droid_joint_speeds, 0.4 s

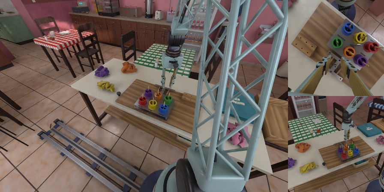R joints 22 26 119 0 36 -2, 613 -242 162, -1 0 -100, 34 94 0, 43. Torso joints 67. Base. Head -22 44. Camera 56 179 700, 66 -27 -70, -38 -93 0

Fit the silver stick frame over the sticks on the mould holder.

[-0.02, 0.16, -0.21, 0.00, 0.03, 0.74, 0.76, 0.000, 0.000, 0.000, 0.000, 0.00, 0.00]
